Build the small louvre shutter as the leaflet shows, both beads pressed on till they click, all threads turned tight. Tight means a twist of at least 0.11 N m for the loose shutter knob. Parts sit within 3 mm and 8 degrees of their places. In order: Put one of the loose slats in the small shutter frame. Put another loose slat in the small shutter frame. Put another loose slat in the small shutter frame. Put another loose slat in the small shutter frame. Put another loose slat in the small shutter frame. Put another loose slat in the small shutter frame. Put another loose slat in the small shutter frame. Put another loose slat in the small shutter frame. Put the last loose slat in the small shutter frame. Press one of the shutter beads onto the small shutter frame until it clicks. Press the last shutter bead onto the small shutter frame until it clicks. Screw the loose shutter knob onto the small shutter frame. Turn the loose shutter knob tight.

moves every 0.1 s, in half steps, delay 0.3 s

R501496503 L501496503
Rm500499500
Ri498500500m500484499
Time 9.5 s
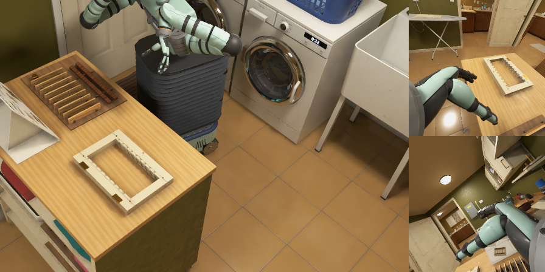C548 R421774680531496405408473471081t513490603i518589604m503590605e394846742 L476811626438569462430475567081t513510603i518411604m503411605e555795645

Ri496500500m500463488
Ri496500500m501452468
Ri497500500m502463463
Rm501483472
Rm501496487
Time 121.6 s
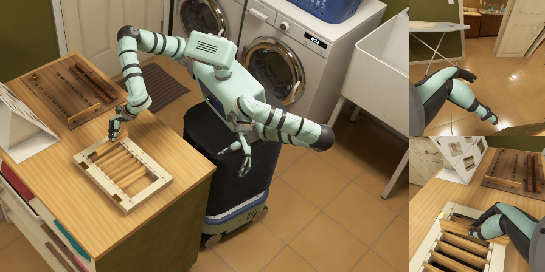C548 R445850554482572433441547566000t513532605i514546606m506537556e453790638 L551811502441569459427475563081t513510603i518411604m503411605e629795526

R557522427486500489500
R543532449
R525534473t503507498
R510522492
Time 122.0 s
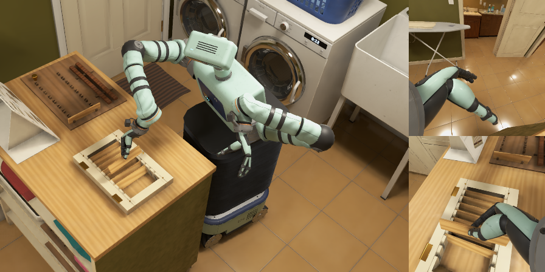C548 R460852535489566426447559561000t513532605i514546606m506537556e459795624 L551811502441569458427475563081t513510603i518411604m503411605e629795526

R502504501
R501498503498500499500
hold
hold
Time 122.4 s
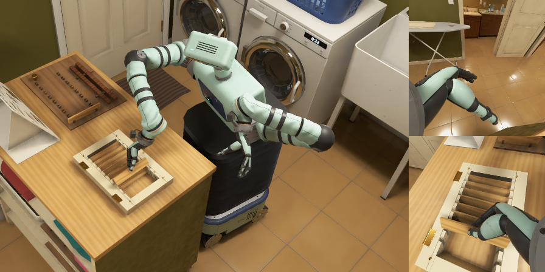C548 R464858529490565425449562560000t514532605i514546606m506537556e462801616 L551811502441569459427475563081t513510603i518411604m503411605e629795526

R501496503504500505500
R501496503508500510500
R502496501507500512500
R503498499507500512500
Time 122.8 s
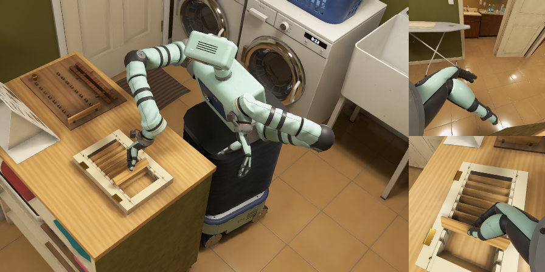C548 R464858529490565425449562560000t514532605i514546606m506537556e462801616 L551811502441569459427475563081t513510603i518411604m503411605e629795526

R506502499
R507504497
R507508497
R506508499500500500500
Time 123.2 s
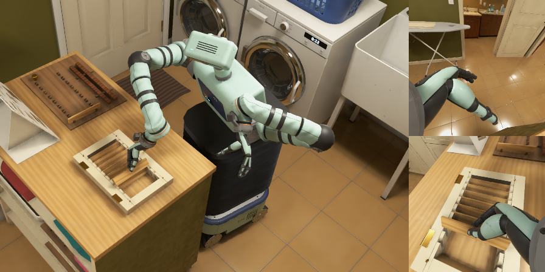C548 R465859528485568428444554563000t514532605i514546606m506537556e466800613 L551811502441569459427475563081t513510603i518411604m503411605e629795526

R506504499
R504502500
R501502503
R497504505t500507498i501492497
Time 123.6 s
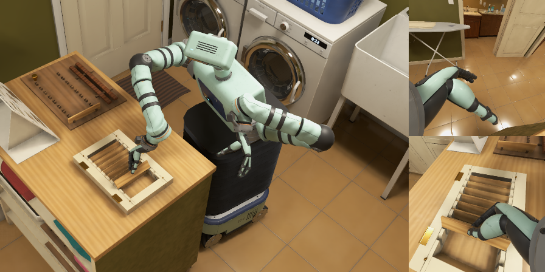C548 R466861527485568429444553563000t514532605i514546606m506537556e467801612 L551811502441569459427475563081t513510603i518411604m503411605e629795526

R500504504
R503504502
R506502499
R507500497
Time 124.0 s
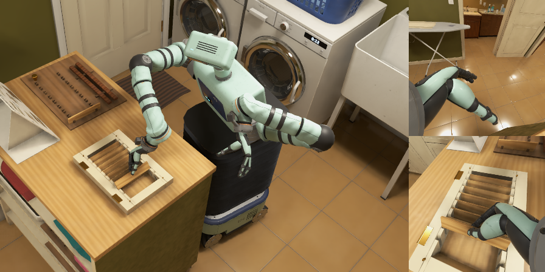C548 R466862527485568429444554563000t514532605i514546606m506537556e467802611 L551811502441569459427475563081t513510603i518411604m503411605e629795526

hold
hold
hold
hold
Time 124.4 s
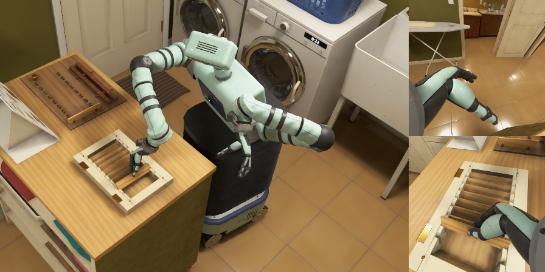C548 R467863526485568429444553563000t513532605i514546606m506537556e468803610 L551811502441569459427475563081t513510603i518411604m503411605e629795526

hold
R500496504
hold
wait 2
R501496503498500496500t501504499i501496499
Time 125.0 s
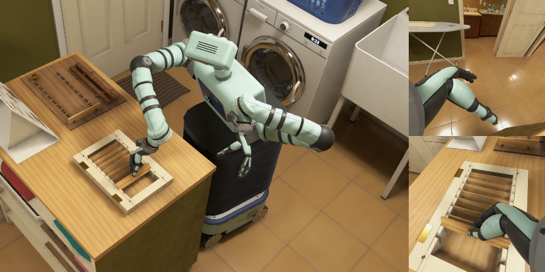C548 R467863527485568429444554563000t513532605i514546606m506537556e468803610 L551811502441569459427475563081t513510603i518411604m503411605e629795526

R501496503494498494500t501500500i500499500
R500496504494498494500t500499500i500501500
R501494503t500498500i500501500
R501490503t500498500i500502500
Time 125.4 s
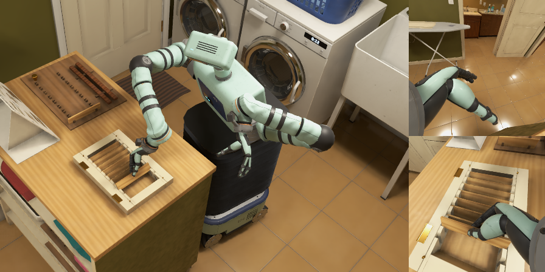C548 R467863527486568428445555562000t513531605i514546606m506537556e467803611 L551811502441569459427475563081t513510603i518411604m503411605e629795526

R500484504t500497500i500503500
R493470510t500494499i499507499m500500503
R486456517t500496499i499505499m500499504
R474448536502500504500m500500502
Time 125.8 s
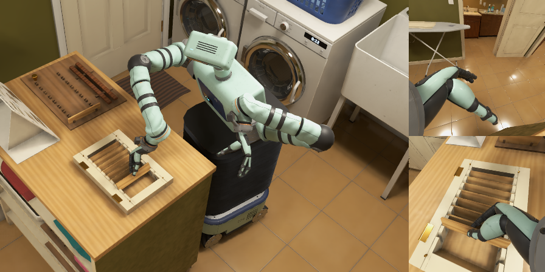C548 R467862527488567426446557561001t513529605i514548606m506537556e466803612 L551811502441569459427475563081t513510603i518411604m503411605e629795526

R461446553507500507500m500500502
R450462570511500509500m500500502
R443482580513500513500
R441494584513500513500m499500502
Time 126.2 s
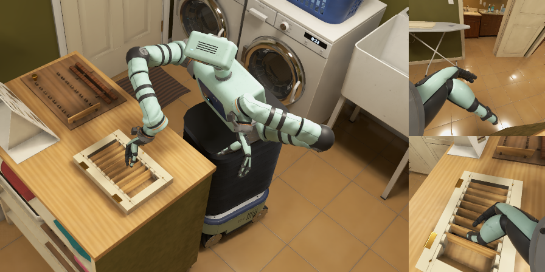C548 R462853532487567427444556562007t513525604i513553605m506537559e464797617 L551811502441569459427475563081t513510603i518411604m503411605e629795526

R440496585515500514500m499500502
R440498585515500514500
R442498586515500514500m500500501
R441498588515500514500
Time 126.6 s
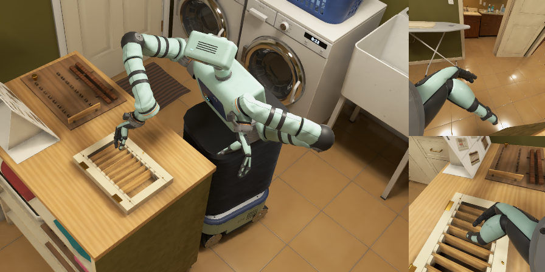C548 R450850549480572433439545566008t513525604i513554605m505536561e458790630 L551811502441569459427475563081t513510603i518411604m503411605e629795526

R439498587516500515500
R440498585515502514500
R442500586515502514500
R442498586515500514500
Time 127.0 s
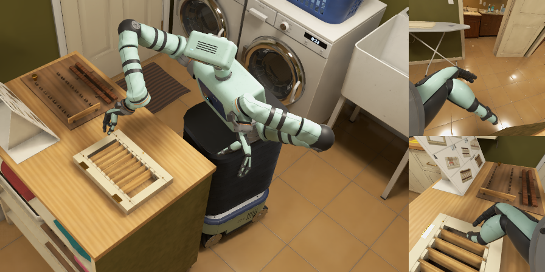C548 R436850568473576440435531569008t513525604i513554605m505536562e453786644 L551811502441569459427475563081t513510603i518411604m503411605e629795526

R443498585515500514500
R443500585515500514500
R441506584515500514500
R448524576513500513500
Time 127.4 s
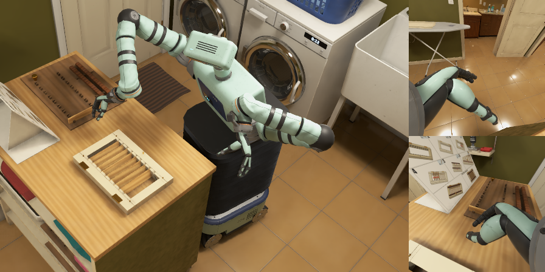C548 R423850586465578448432517572008t513525604i513554605m505536562e451783657 L551811502441569459427475563081t513510603i518411604m503411605e629795526

R457542563511500512500
R475546539
R493540515502502504500
R500524504
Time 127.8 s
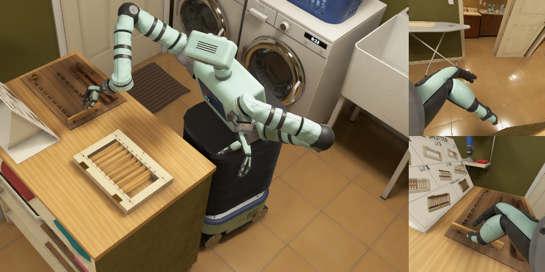C548 R411854603457579456431503572008t513525604i513554605m505536562e450784670 L551811502441569459427475563081t513510603i518411604m503411605e629795526

R502506501500500500500
hold
hold
R502512501t499502500i500497500
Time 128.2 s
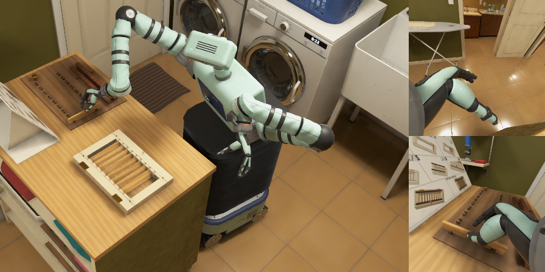C548 R409861607455579458431500573008t513525604i513554605m505536562e448788670 L551811502441569459427475563081t513510603i518411604m503411605e629795526

R500524500t499504500i500495500
R500516500
R501504503t500504500i501495500
Rt500504500i500495500
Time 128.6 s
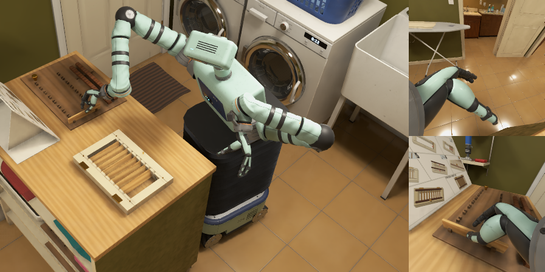C548 R409864606455579458431500572006t513526604i513553605m505536562e448789669 L551811502441569459427475563081t513510603i518411604m503411605e629795526

Ri500495500
Rt500504500i501494499
R502494501t501502499i501496498
R502474501t501505498i501494498m500500498
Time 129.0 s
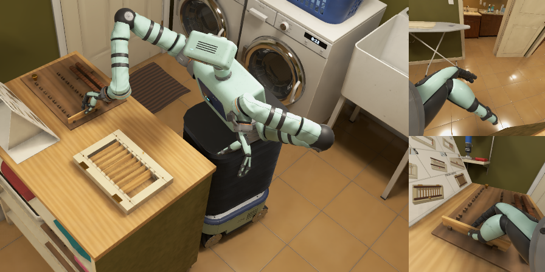C548 R409865606455579458431500572000t513530604i513547606m505536562e447790668 L551811502441569459427475563081t513510603i518411604m503411605e629795526

R503450499i501495498m500500497
R513432487497500498500t501507498
R525428469494500494500i501494498m500500497
R541450443490500489500m500500497
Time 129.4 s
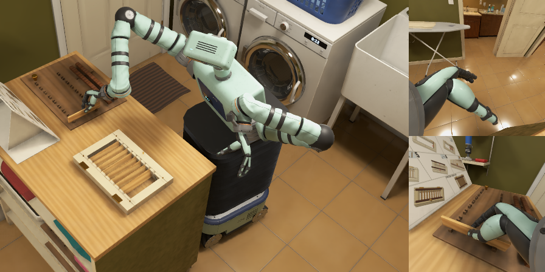C548 R409862606456579458431500572000t513530604i514545605m505537561e447789669 L550811502441569459427475563081t513510603i518411604m503411605e629795526

R556478424487500487500
R561494416485500486500
R563498414485502486500
R563496417486502484500
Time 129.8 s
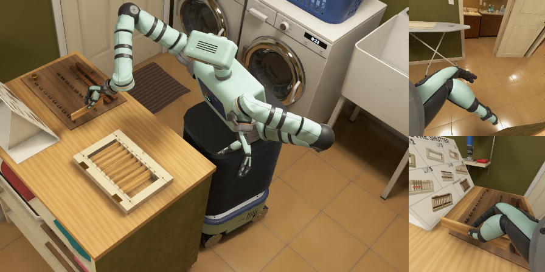C548 R416850597460579453431508572000t513531604i514545606m505537558e451783668 L551811503441569458427475563081t513510603i518411604m503411605e629795526

R565496418485500483500
R563498417484500485500
R563498417484500485500
R561498416484500485500
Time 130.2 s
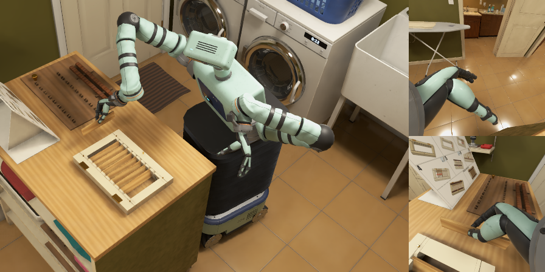C548 R430850577468578446434523572000t513531604i514545606m505537557e452784653 L551811502441569459427475563081t513510603i518411604m503411605e629795526

R560498418484500485500
R562498419484500485500
R563498417485500486500
R563498417485500486500
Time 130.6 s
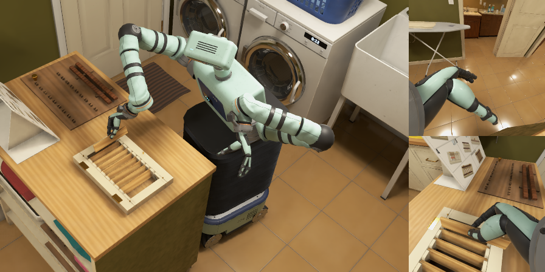C548 R444850558477575438438538569000t513531604i514545606m505537557e454787639 L551811502441569458427475563081t513510603i518411604m503411605e629795526

R562500419484500485500
R558510421484500487500
R556524429486500489500
R541532451
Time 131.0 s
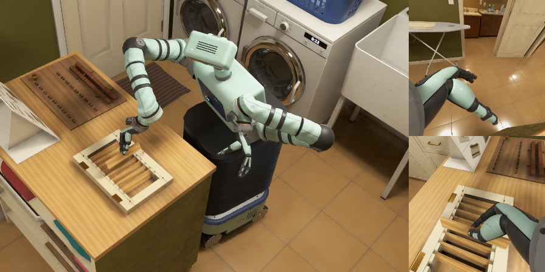C548 R458850539484570430444552565000t513531604i514545606m505537557e460792624 L551811502441569458427475563081t513510603i518411604m503411605e629795526

R523534475
R510520492497498501500
R502504501
hold
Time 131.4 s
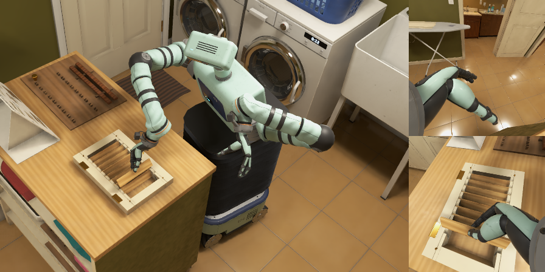C548 R469856525489566426448560561000t513531604i514545606m505537557e467800612 L551811502441569459427475563081t513510603i518411604m503411605e629795526

hold
R502504501496500495500
R503510499492502490500
R506510499
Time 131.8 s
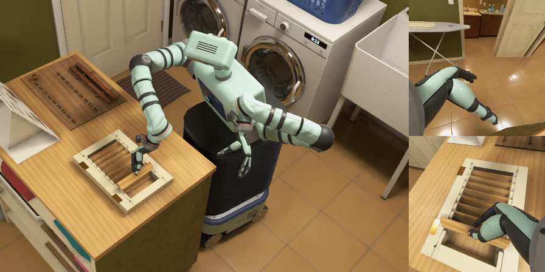C548 R469858524489565425448560560000t513531604i514545606m505537557e467802611 L551811502441569459427475563081t513510603i518411604m503411605e629795526

R506508499
R506504499
R504502500
R501504503
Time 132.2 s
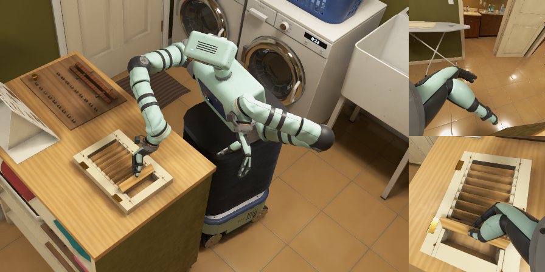C548 R470861523492563423451565559000t513531604i514545606m505537557e466804611 L551811502441569459427475563081t513510603i518411604m503411605e629795526

R497504505
R500504504
R503502502
R506502499
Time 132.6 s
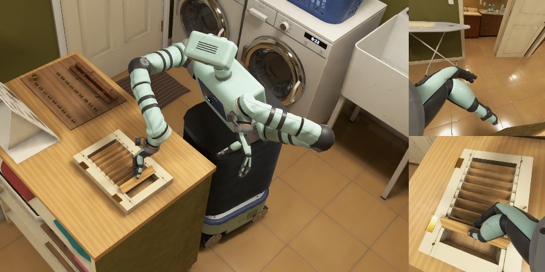C548 R470862523491563423451564559000t513531604i514545606m505537557e466805611 L551811502441569459427475563081t513510603i518411604m503411605e629795526

R505500496
R503498499
hold
hold
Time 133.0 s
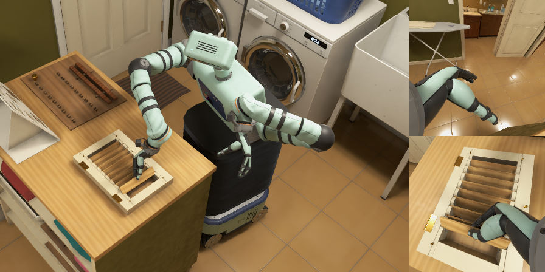C548 R471863522492563423451564559000t513531604i514545606m505537557e466806610 L551811502441569459427475563081t513510603i518411604m503411605e629795526

R501496503502498501500t500503499i500497499m500500499
R502494501503498502500t499500500i500499500m500500499
R502492501t500499500i500501500m500500501
R503492502t500498500i500502500m500500501
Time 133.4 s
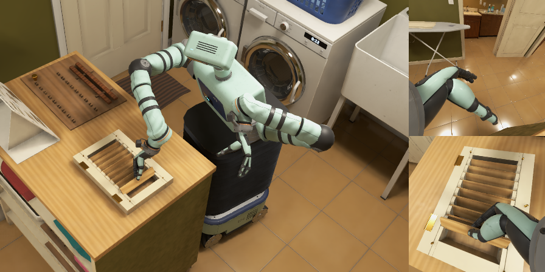C548 R471863522492564423451564559000t513531604i514546606m505537557e467806610 L551811502441569459427475563081t513510603i518411604m503411605e629795526

R501490503t501498500i500502500
R498484506t501497500i500503500
R493468510t500492500i499510500m500500502
R486454517502500501500t500486500i499514499m500499503
